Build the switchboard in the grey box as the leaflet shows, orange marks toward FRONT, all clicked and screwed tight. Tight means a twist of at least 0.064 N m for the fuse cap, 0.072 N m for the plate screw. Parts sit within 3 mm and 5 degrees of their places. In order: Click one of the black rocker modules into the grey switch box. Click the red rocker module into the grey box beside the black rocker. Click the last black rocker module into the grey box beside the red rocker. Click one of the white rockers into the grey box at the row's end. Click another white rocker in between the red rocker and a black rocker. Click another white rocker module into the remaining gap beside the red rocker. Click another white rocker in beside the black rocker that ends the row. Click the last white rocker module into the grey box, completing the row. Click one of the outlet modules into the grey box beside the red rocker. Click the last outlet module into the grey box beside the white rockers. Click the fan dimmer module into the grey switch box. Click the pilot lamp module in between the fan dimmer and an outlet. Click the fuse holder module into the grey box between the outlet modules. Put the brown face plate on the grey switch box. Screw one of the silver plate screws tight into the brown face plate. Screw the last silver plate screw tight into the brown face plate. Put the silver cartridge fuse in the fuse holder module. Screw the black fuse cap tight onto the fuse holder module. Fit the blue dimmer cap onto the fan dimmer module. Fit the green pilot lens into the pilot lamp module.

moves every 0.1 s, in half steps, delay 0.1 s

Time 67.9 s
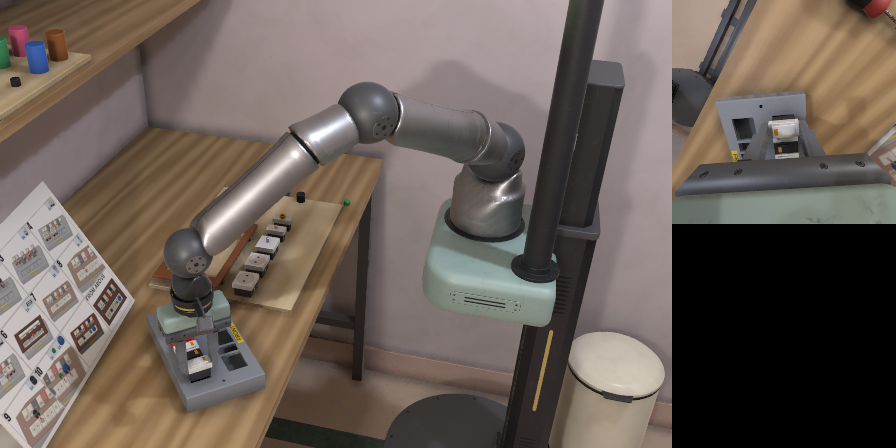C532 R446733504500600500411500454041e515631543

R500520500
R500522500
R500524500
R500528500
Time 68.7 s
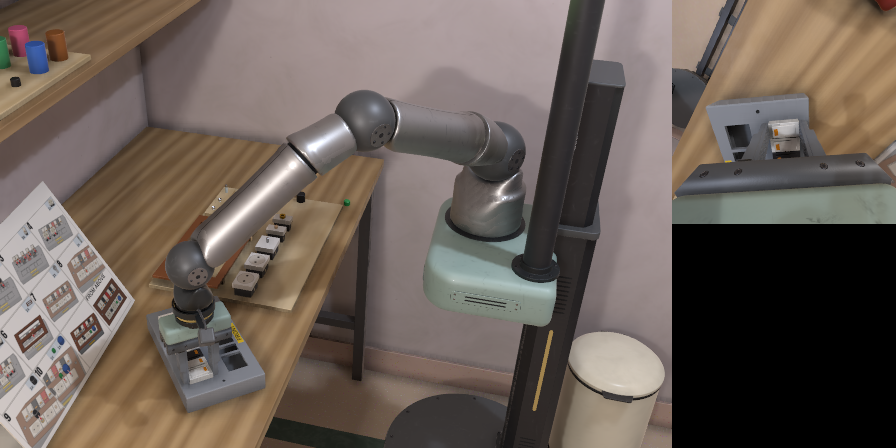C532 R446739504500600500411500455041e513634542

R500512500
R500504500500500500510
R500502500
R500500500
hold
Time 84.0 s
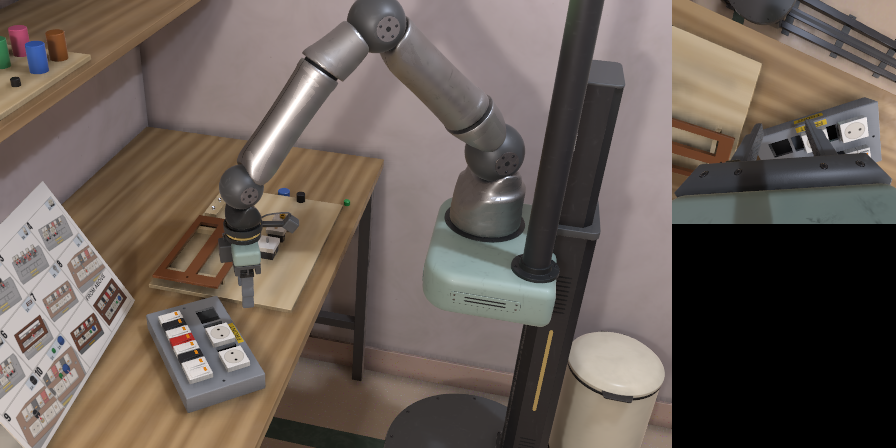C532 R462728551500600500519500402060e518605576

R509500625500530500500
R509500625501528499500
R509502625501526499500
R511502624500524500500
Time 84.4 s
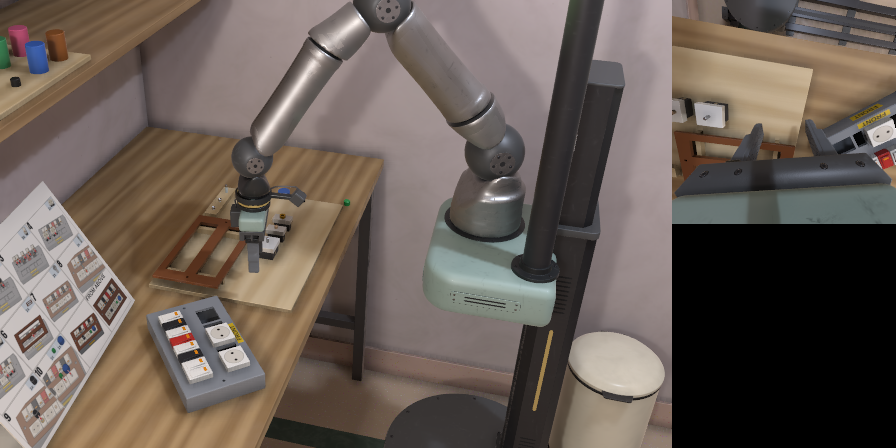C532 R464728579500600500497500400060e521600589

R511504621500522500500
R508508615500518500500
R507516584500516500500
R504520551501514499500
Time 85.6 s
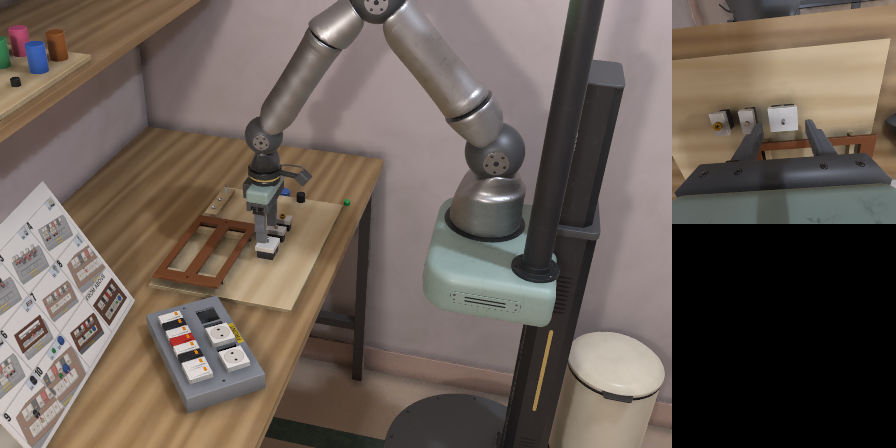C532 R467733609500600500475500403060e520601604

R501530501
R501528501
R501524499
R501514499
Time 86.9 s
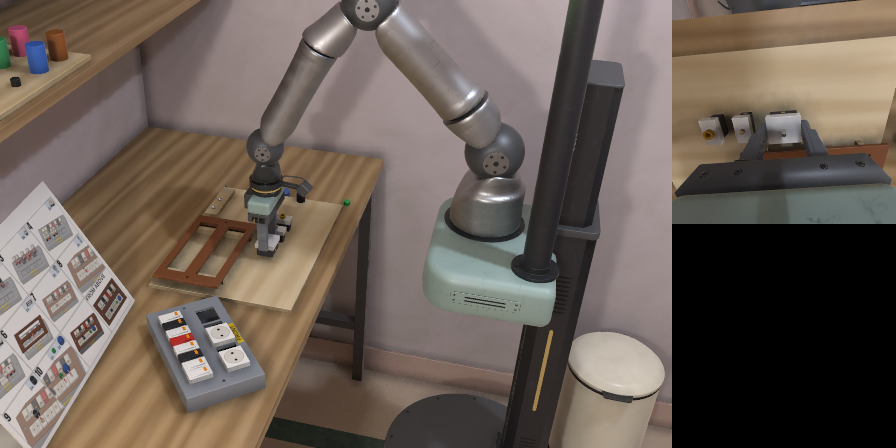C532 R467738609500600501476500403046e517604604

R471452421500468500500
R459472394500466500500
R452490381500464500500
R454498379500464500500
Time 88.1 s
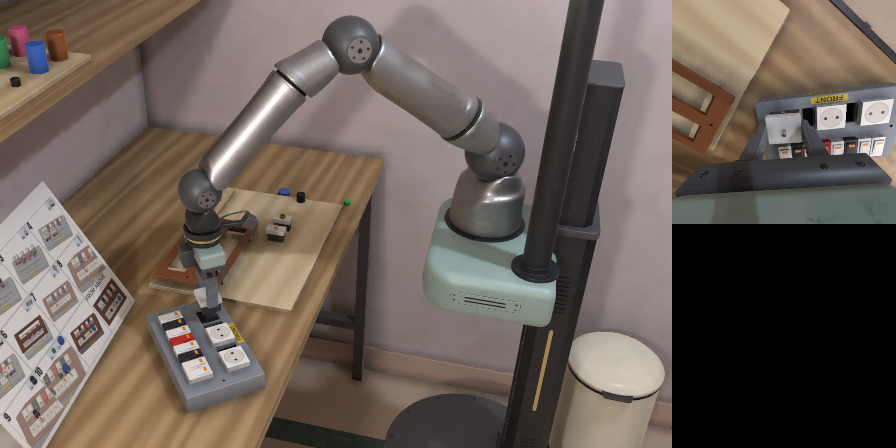C532 R443731547500600500544500410046e507616578

hold
hold
R501506501
R503510503
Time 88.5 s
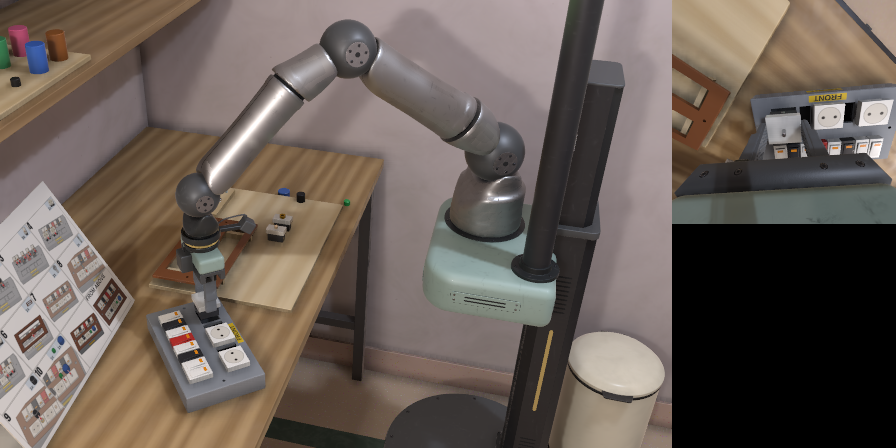C532 R443732546500600500545500411046e507617578

R501512501
R500512500500498500500
R500514500e491510505
R500518500500500500500
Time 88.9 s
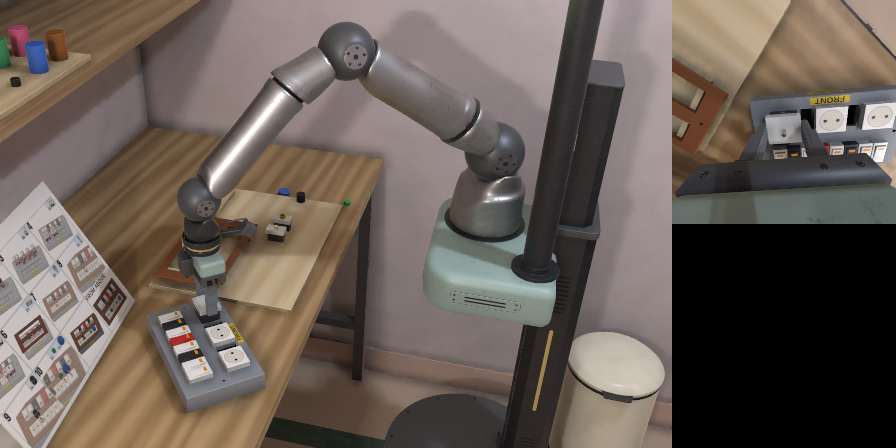C532 R443734546500600500546500411046e506618577

R500520500
R500522500
R500524500
R500526500
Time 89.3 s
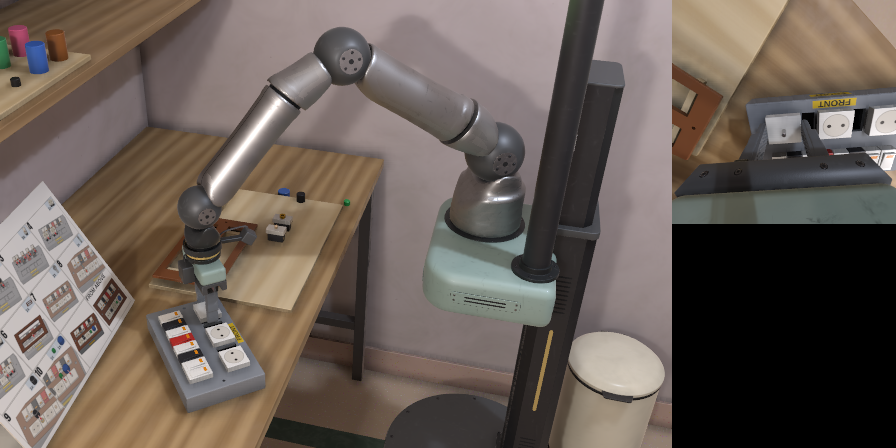C532 R443739546500600500546500411046e504621578

R501526501
hold
hold
R501514501
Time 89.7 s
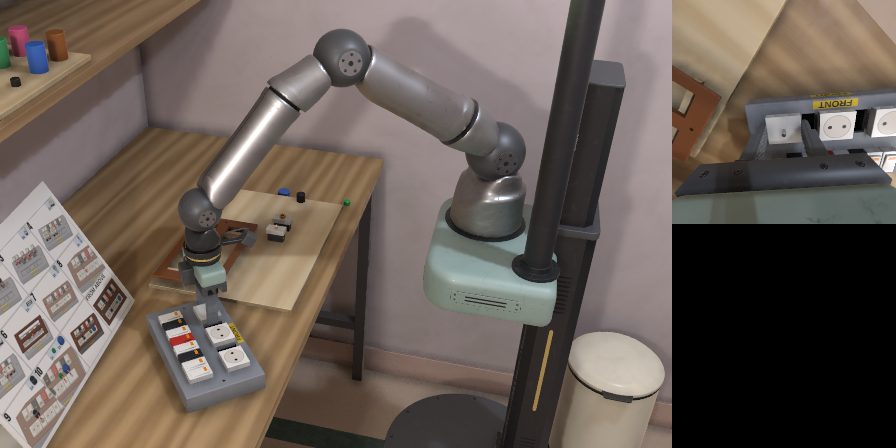C532 R443739546499600500546500411046e504621577

R501504501500500500510
R501502501500500500509
hold
hold
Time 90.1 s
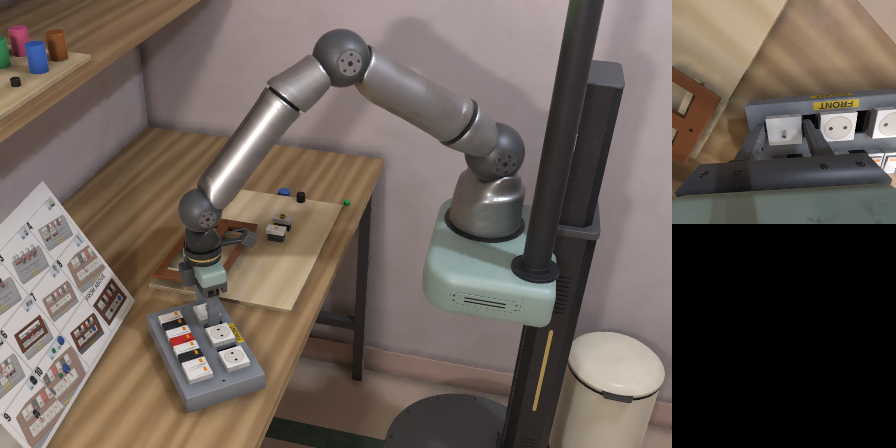C532 R443739546500600500546500411055e504621578

R500496500
R500482500
R501466504500498500500
R510458529500486500500
R522460559500474500500
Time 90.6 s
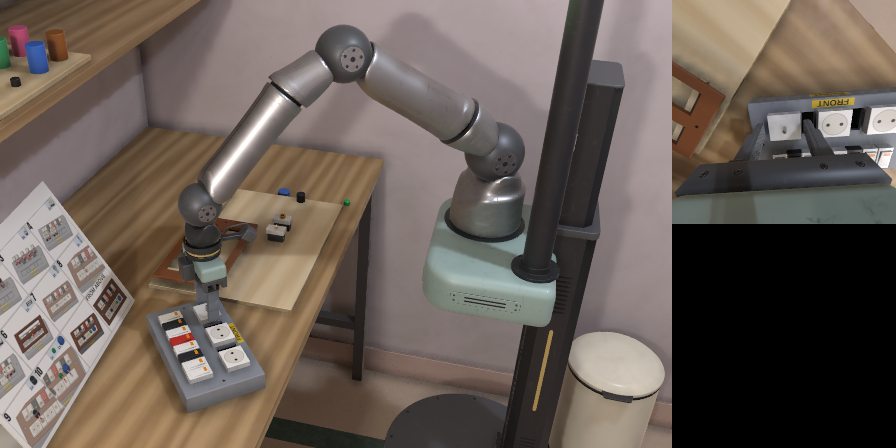C532 R443735547499600500546501411055e505619578

R531472589500470500500
R538486609500470500500
R542496619500468497500
R542498619500464497500
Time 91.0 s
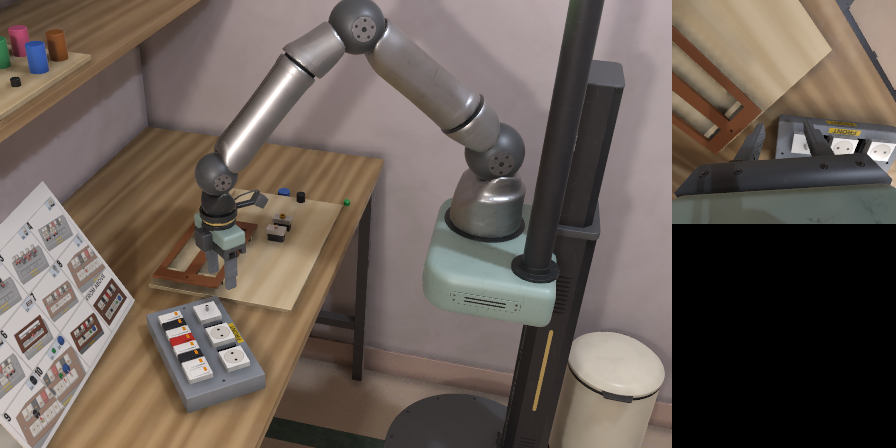C532 R450729565499600500564501423055e511609591

R541500618500462500500
R542500619500460500500
R543500621500464500500
R541502618500468500500
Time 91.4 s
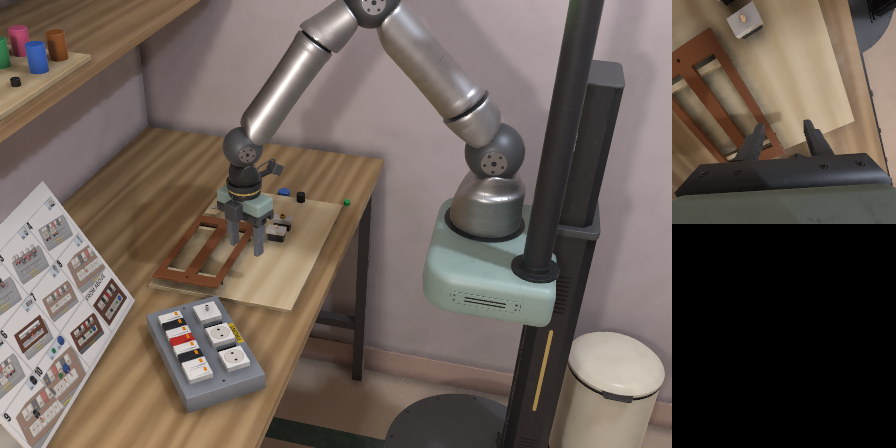C532 R459729591500600500584500445055e518603608

R539504613501470499500
R537510608501472499500
R528516580500476500500
R518520549500480500500
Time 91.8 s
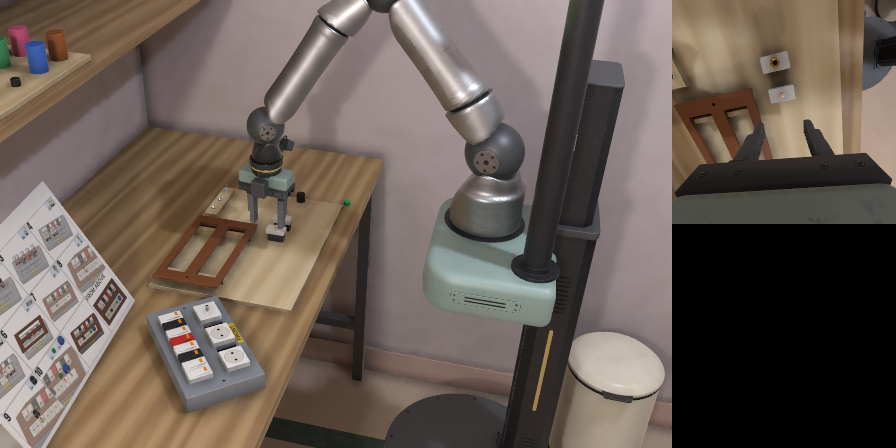C532 R467730614500600500593500464055e525601623

R508514520501488499500
R503504506
hold
R500500500500500500500
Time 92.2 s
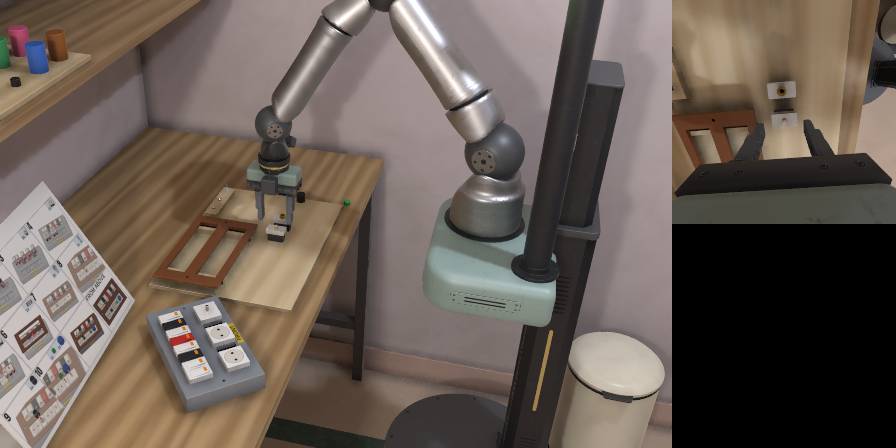C532 R471733623500600500597500476055e526602627

hold
R500502500
R500516500
R501530501
R501536501
R500532500
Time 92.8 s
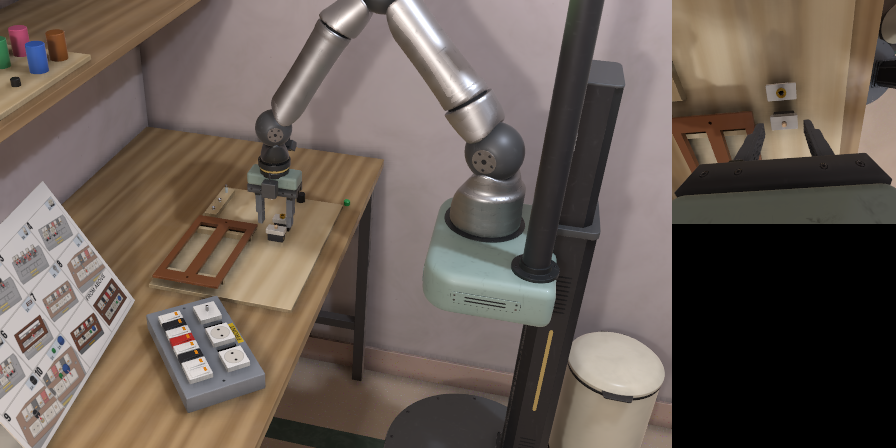C532 R471736623500600500597500476055e524604628

R500520500
R500506500500500500460
R500500500500500500460
R500498500500500500460
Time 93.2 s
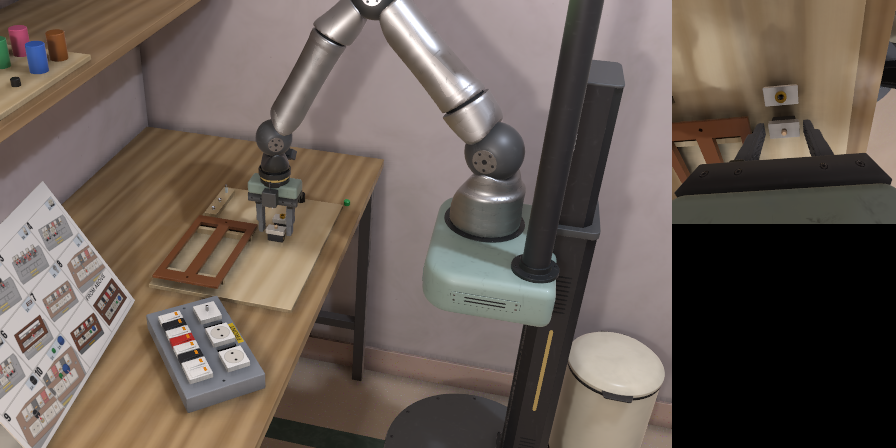C532 R471741623500600500597500476042e521607628

R500500500500500500490
R500498500500500500490
R500488500500500500490
R500474497
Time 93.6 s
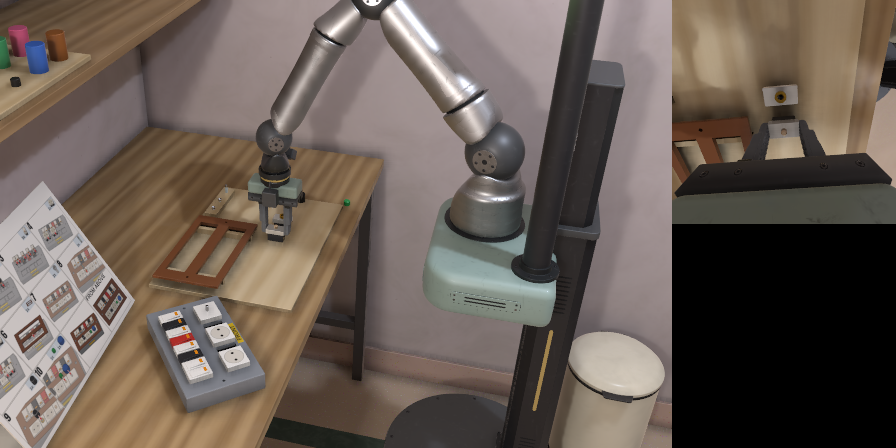C532 R471741623500600500597500476041e521607628

R494456481500492500500
R487446460500482500500
R479454427500476500500
R471470398500474500500
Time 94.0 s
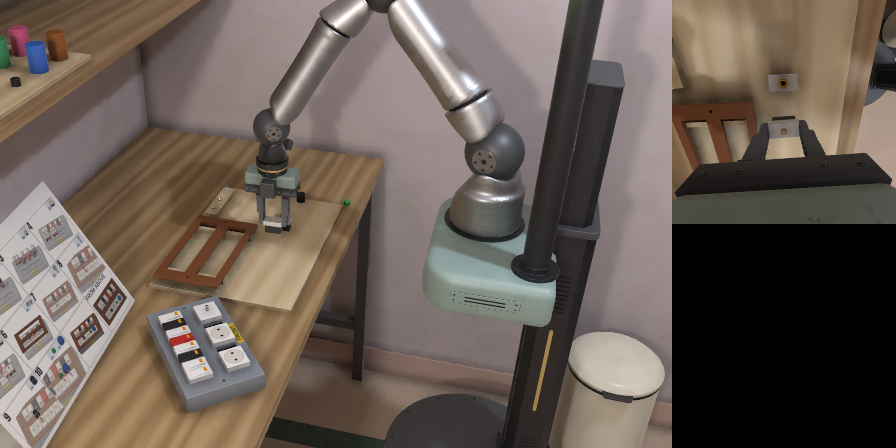C532 R470733620500600500598500480041e525602626

R469488384500474500500
R471496383500474500500
R468500383500474500500
R468500383500472500500
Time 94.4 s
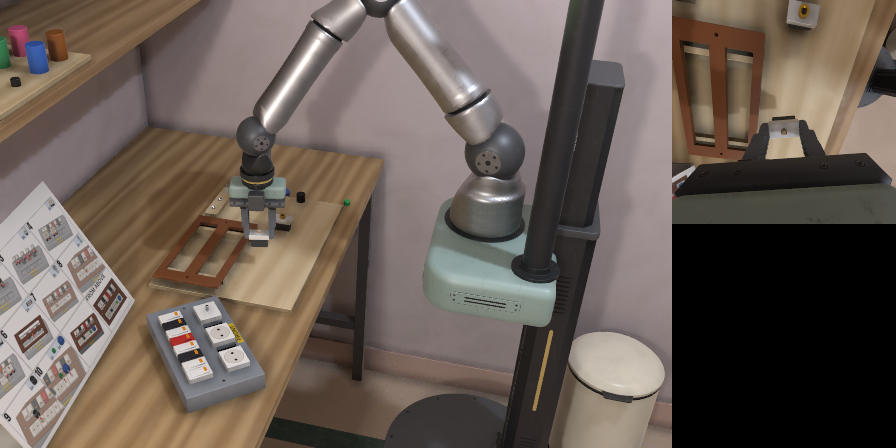C532 R464728598500600500600500500041e521602616

R468502386499472501500
R466500384499472501500
R468500383500474500500
R469502384500476500500
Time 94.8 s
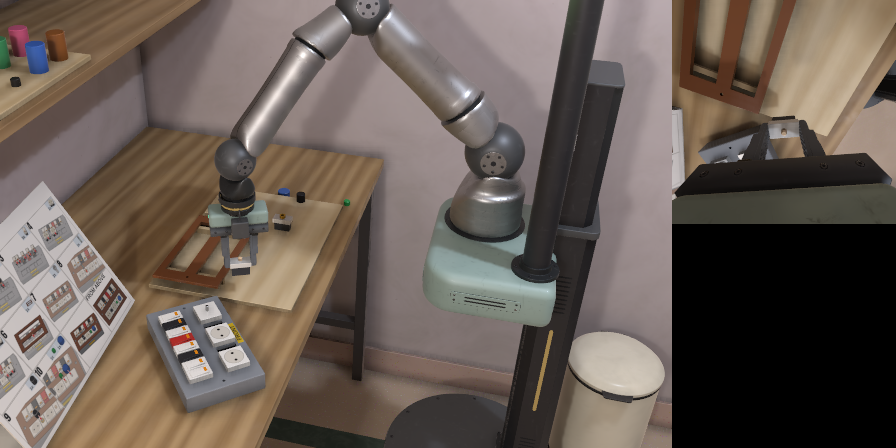C532 R457728572500600500598500521041e512608605

R470504388499480501500
R471510398499482501500
R479516424500482500500
R486520453500484500500
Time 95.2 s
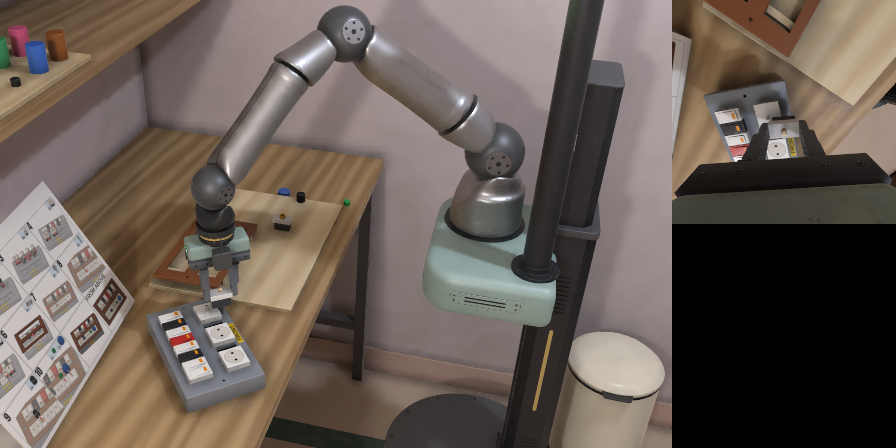C532 R449729545500600500592500539041e505617592

R495512480
R499504496
R500500500
hold
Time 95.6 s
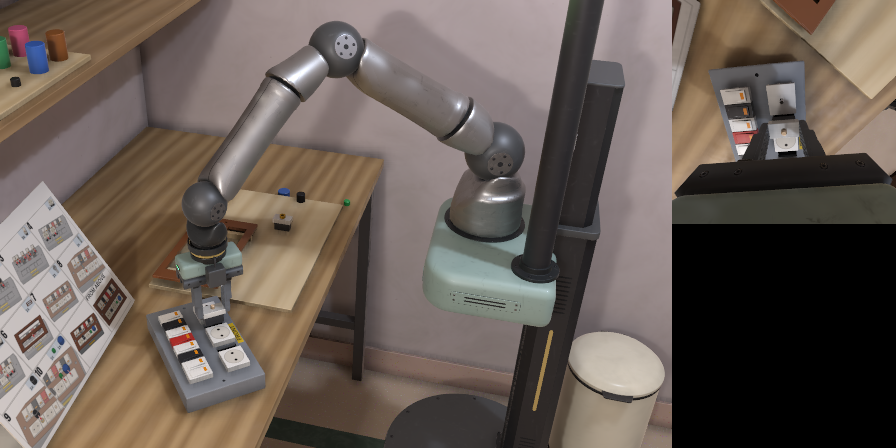C532 R447732538500600500589500545041e502621589

hold
R500506500
R500512500
R500512500
R500510500
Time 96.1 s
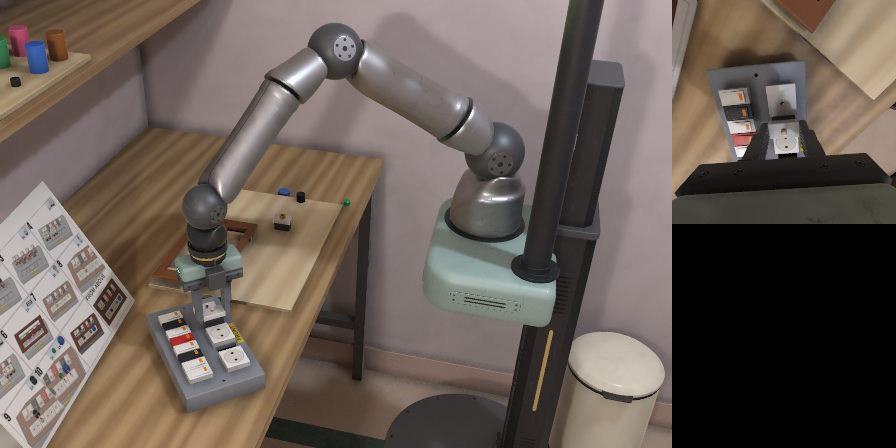C532 R447733538500600500589500545041e501622588

R500514500
R500520500
R500522500
R500524500
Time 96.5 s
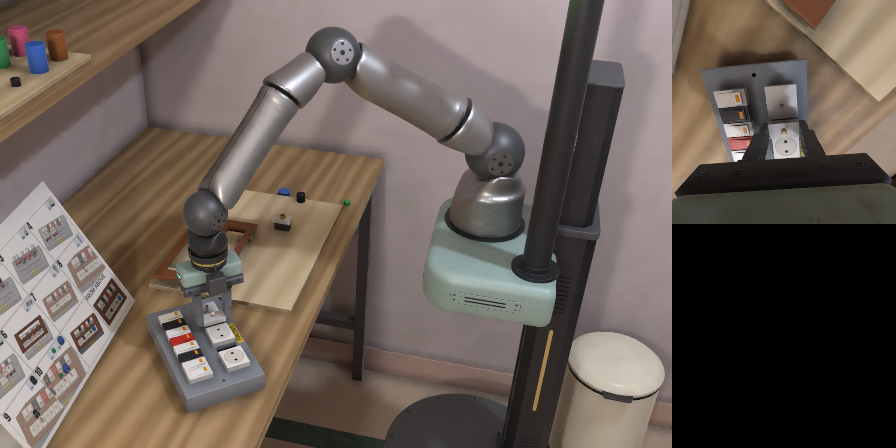C532 R447736538500600500589500545041e500624588

R500528500
R500528500
R500526500
hold
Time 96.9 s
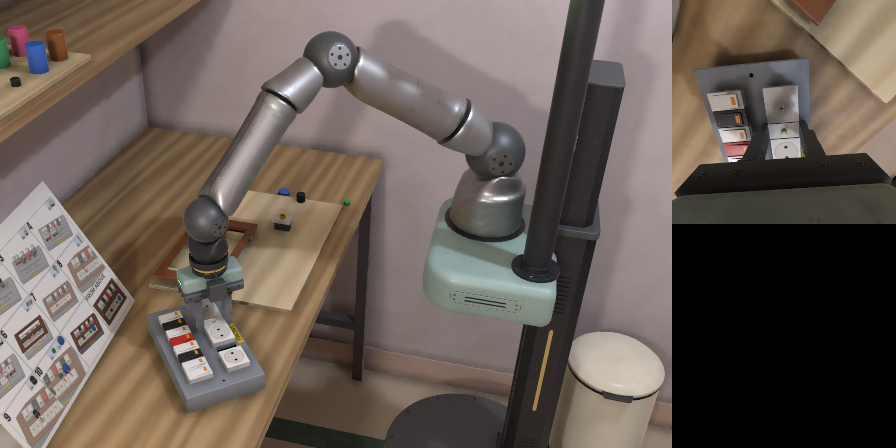C532 R447739538500600500589500545041e499625587

hold
R500510500
R500502500500498500510
R500500500
hold
R500498500
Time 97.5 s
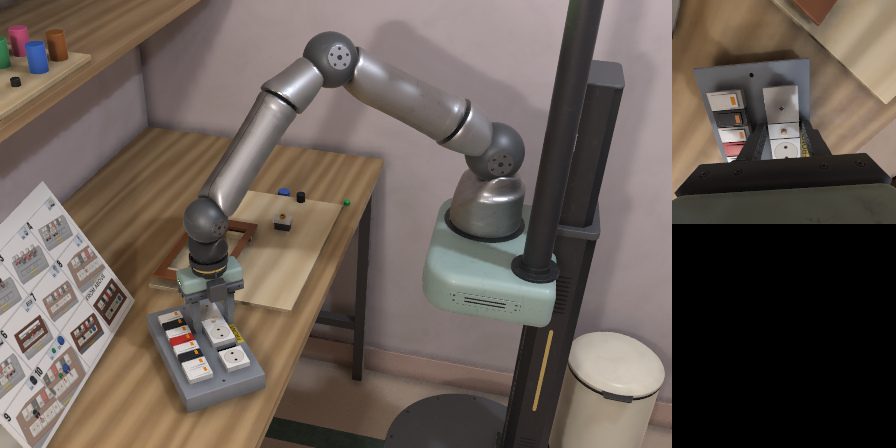C532 R447739538500600500589500546051e499625587

R500496500
R500482500
R501466507500502500500
R509458533500510500500
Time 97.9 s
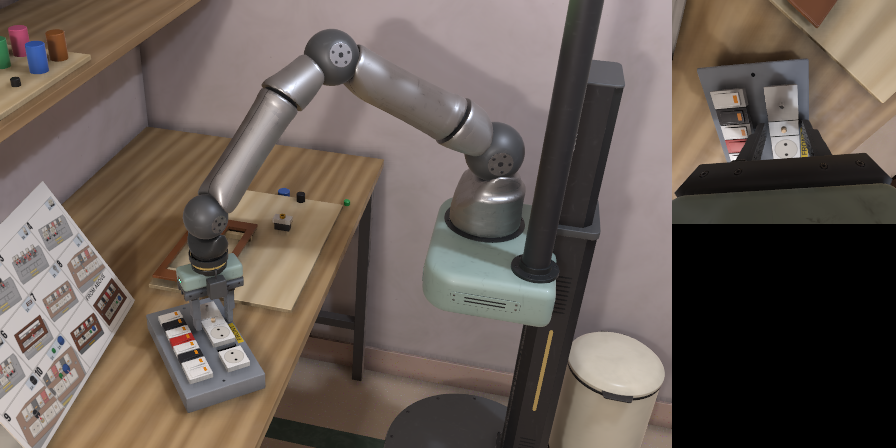C532 R447737538500600500589500546051e500624587

R519462564499520499500
R525474597500522500500
R531488619500520500504
R535496626500522500500
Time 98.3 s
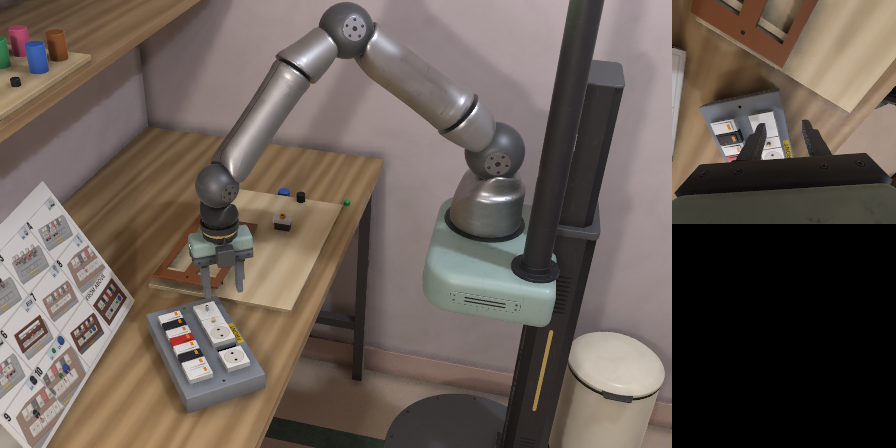C532 R452730555500600500594500533053e506615596

R535498626500526500500
R535500626501528499500
R533500627501530499500
R535500626500530500500
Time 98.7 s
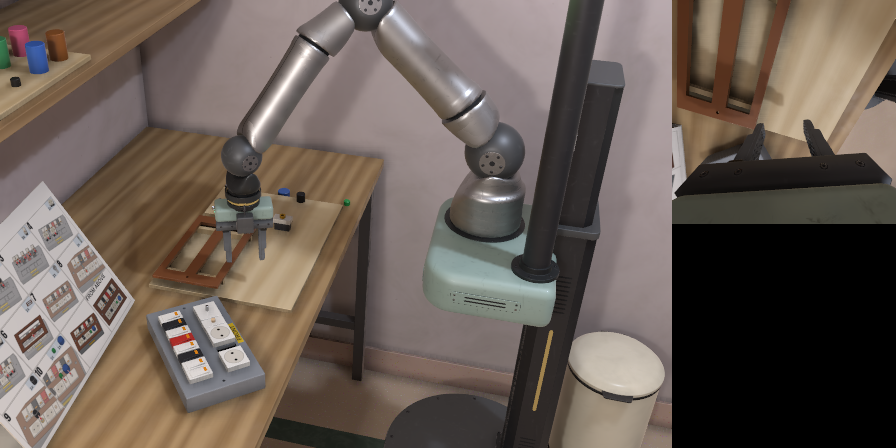C532 R459729583500600500599500514055e515606609

R535500626499528499500
R535500626500526500500
R533502627501526499500
R532504623501522499500
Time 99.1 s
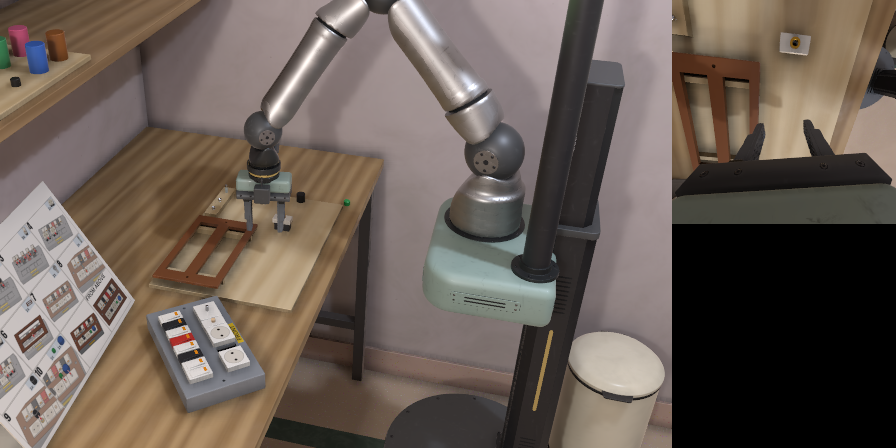C532 R467729611499600500600501492055e524602621

R531510616500518500500
R525516586500516500500
R516520553500514500500
R505514523500510500500
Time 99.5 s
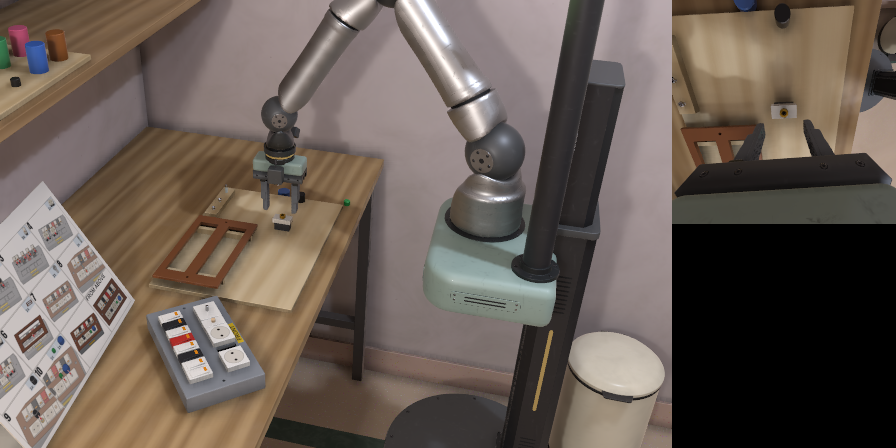C532 R473732633500600500598500478055e529602632

R501504507
hold
hold
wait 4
R500514500
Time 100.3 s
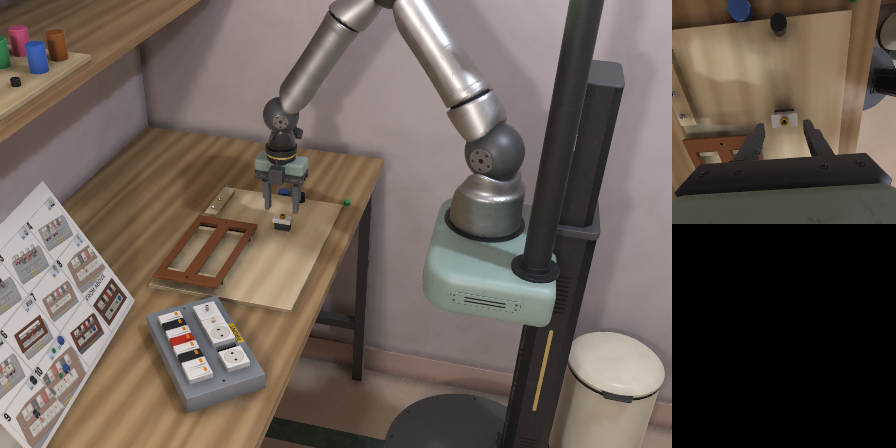C532 R474733635500600500597500475055e529603633

R500528500501500499500
R500534500
R500530500
R501518501
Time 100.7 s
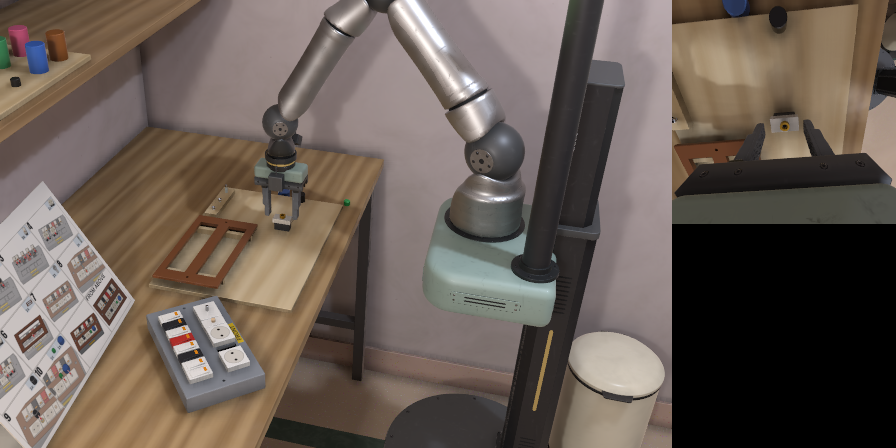C532 R473738635500600500597500475055e526605633

R500506500500500500460
R501500499500500500460
R500500500500500500460
R500500500500500500490
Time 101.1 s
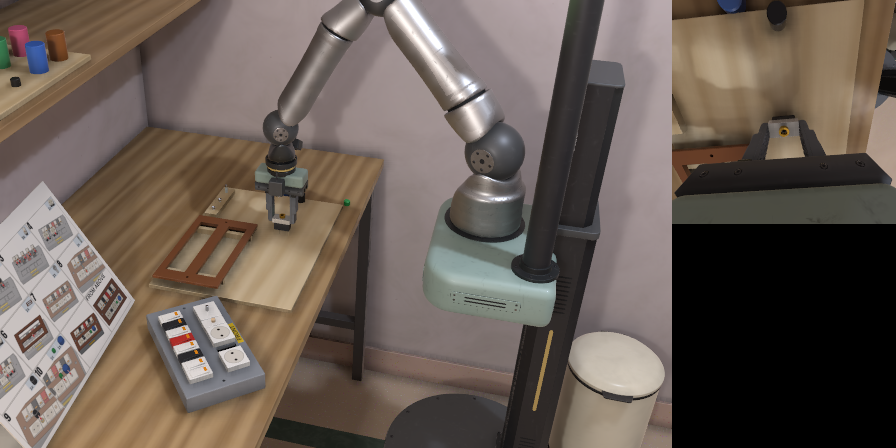C532 R474740635500600500597500475041e524607634

R500498500500500500490
R500488500500500500490
R500476497500498500500
R498458480500492500500
R493446457500486500500
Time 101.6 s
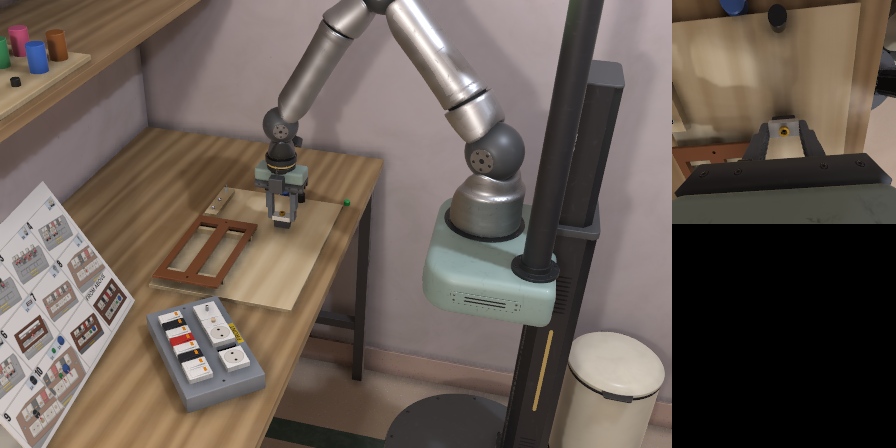C532 R474739635500600500597500475041e526605633

R487452424500484500500
R483470396500482500500
R479488383500480500500
R482496383500480500500
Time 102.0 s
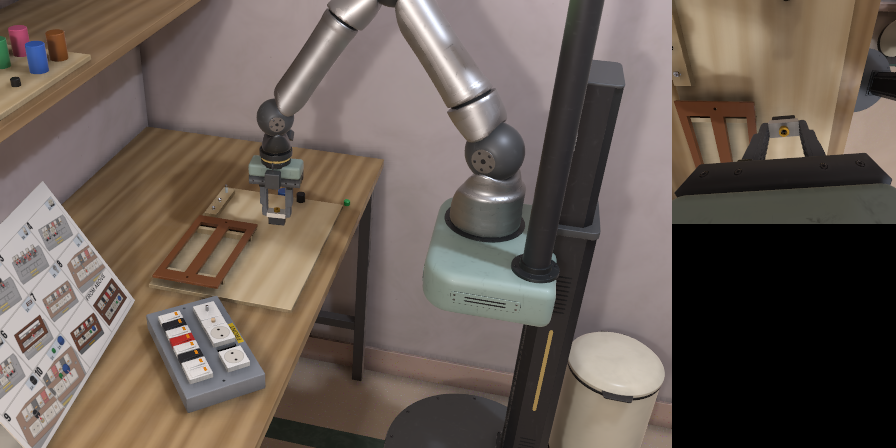C532 R471728619500600500599500488041e528600625

R481500382500480500500e472508458
R481500382500478500500
R481500382497478500500
R482500380497478500500
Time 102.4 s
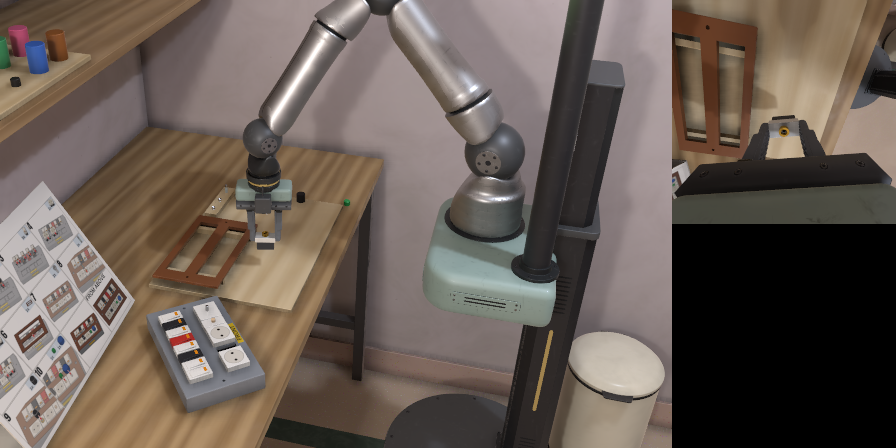C532 R467728593500600501600500504041e522601615

R481500382500476500500
R481500382500476500500
R481500382499478501500
R482500380499480501500
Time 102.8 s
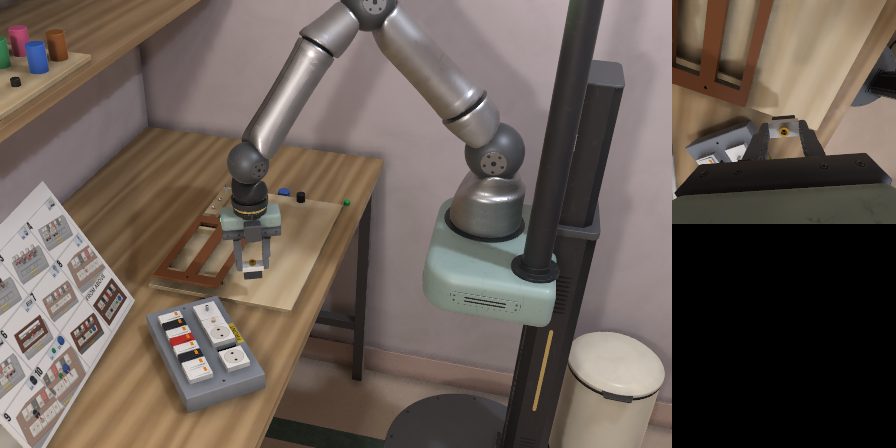C532 R462728566500600500598500522041e515605603

R481500382500480500500
R479502383500482500500
R482506386499486501500
R486510396499486501500
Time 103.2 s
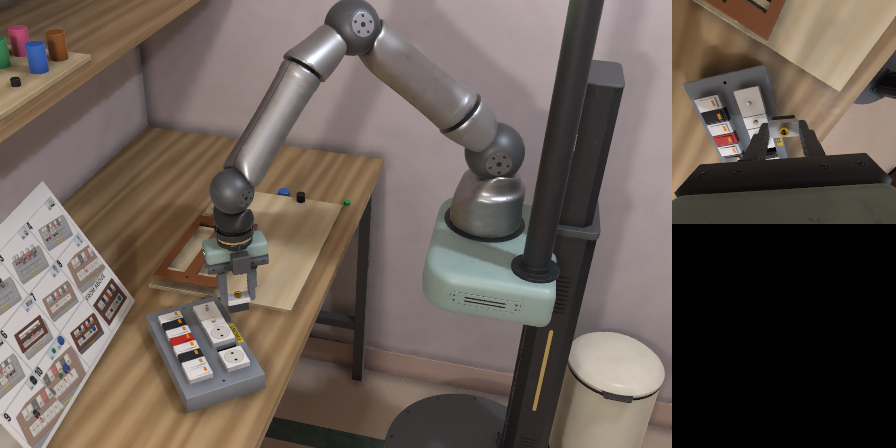C532 R458728540500600500593500536041e508613590

R489516423500488500500
R492518453501490501500
R495512480
R499504496499498501500
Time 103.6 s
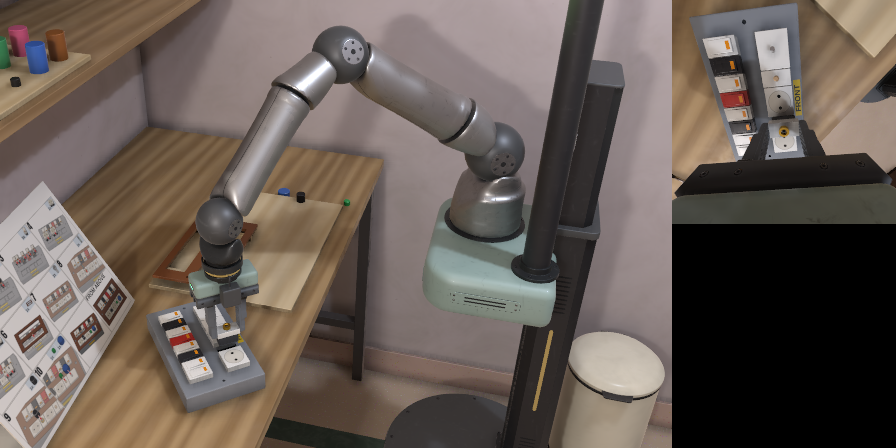C532 R456731524500600500590499544041e503621579

R500500500
hold
hold
R500506500
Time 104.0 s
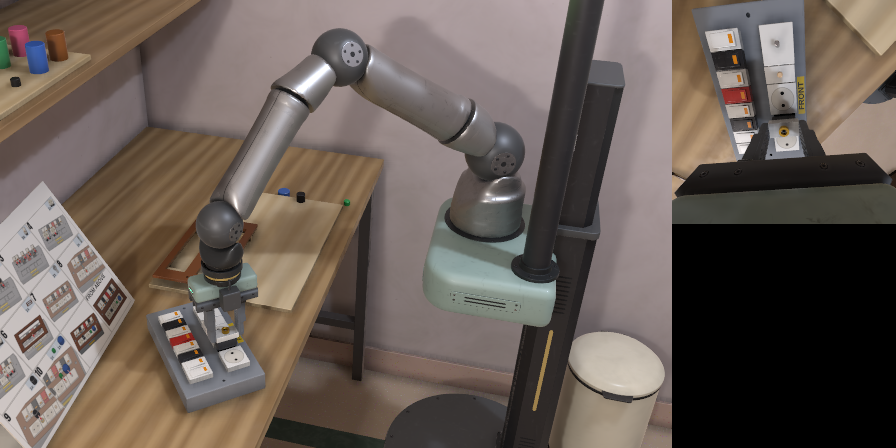C532 R455732522499600500589501545041e503621579

R503510500500498497500
R503512500
R500512500500500500500
R500516500
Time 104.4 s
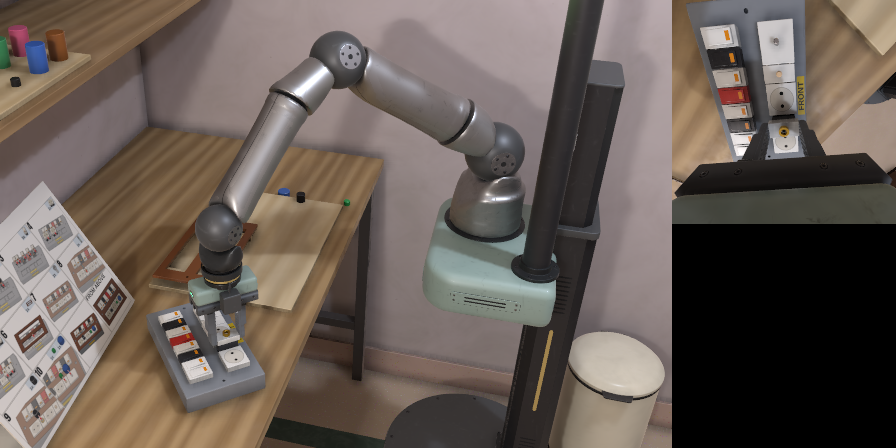C532 R456733522501600500589499546041e502623579

R501520499
R501526499
R499532499
R500526500
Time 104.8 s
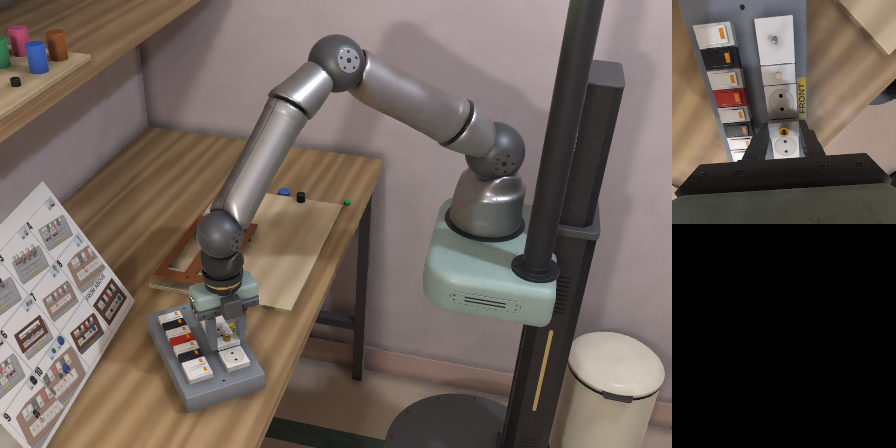C532 R455737522500600500589500546041e502624578

R500532500
R501530499
hold
hold
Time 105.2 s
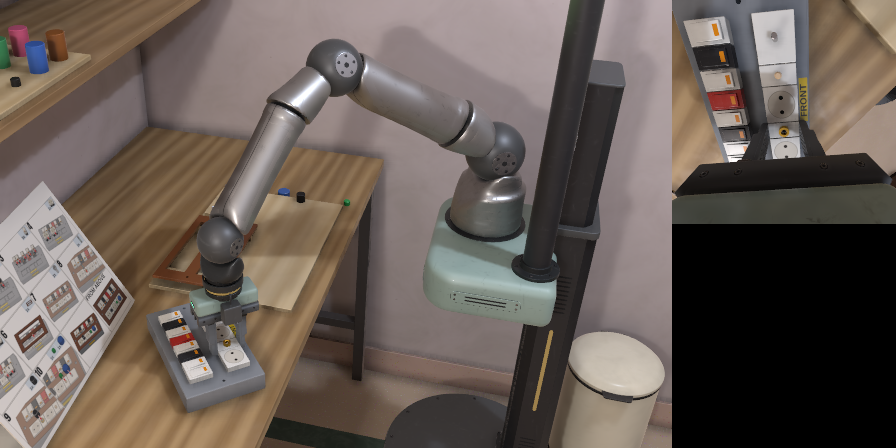C532 R455739522500600500589500546041e501626577

R500512500
R500504500500500500510
R501502499
R499500499
hold
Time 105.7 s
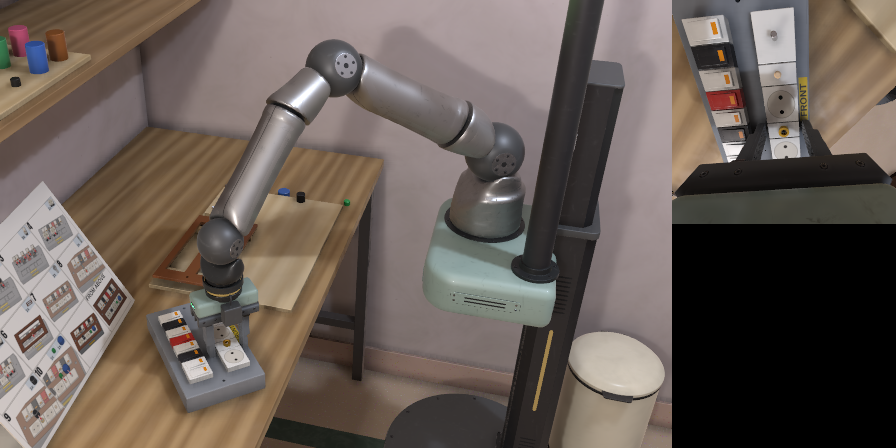C532 R456739522500600500589500546051e501626577

R500496500
R500482500
R497466506500502500500
R490464531500510500500
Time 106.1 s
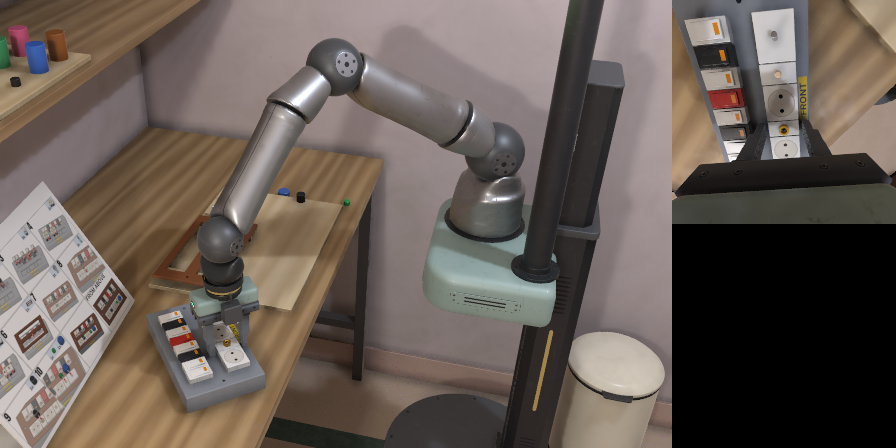C532 R456739522500600500589500546051e501625578

R481470559500518500500
R471482587500520500500
R463492605500520500540
R463498613499522499540
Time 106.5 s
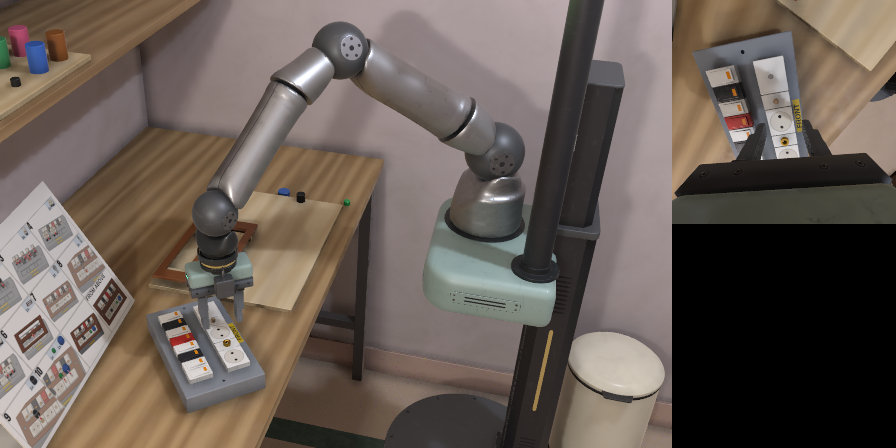C532 R452731534500600500593500535051e504619585

R463498613500526500523
R463500613500528500500
R462500612500530500500
R460500613500530500500
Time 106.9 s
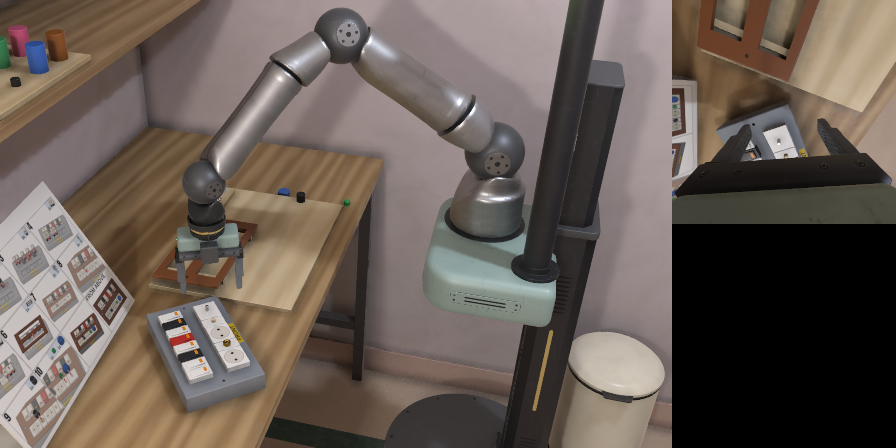C532 R443731559500600500599500517095e504618598

R462500612500528500500
R463502613500526500500
R463502610501524501500
R465506606501522501500
